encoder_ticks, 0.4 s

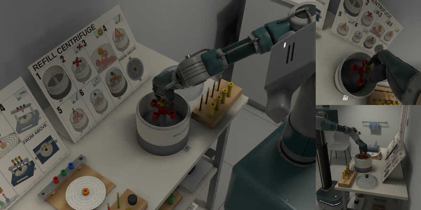R joints 92 51 -112 113 44 -60 82, 550 -151 166, -1 0 -100, 100 -5 -1, 10, tips 15 30 124, 16 65 125, 6 45 63, -10 42 57, -22 41 51. Torso joints 751. Base. Camera -114 509 1169, 49 -47 -74, -68 -73 1
3090,2626,778,3330,2549,1360,2984,10,15,30,124,16,65,125,6,45,63,-10,42,57,-22,41,51,751,0,0,2048

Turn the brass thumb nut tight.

3036,2461,857,3222,2654,954,3479,0,16,42,121,17,54,122,6,45,62,-10,43,56,-21,42,51,751,0,0,2048
